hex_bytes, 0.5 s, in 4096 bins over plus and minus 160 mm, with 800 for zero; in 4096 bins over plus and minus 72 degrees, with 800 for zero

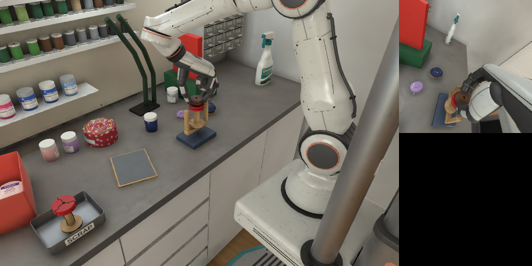R -10 503 935, -1 100 3, 90 0 43, 38, tips 24 38 176, 34 97 178, 9 97 177, -14 61 79, -31 59 72. Base. Camera 687, 0 58 82, 100 0 0

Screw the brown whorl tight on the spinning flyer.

8038008107FA803E5BD45800800800800800800800800800800800800800800800800800800
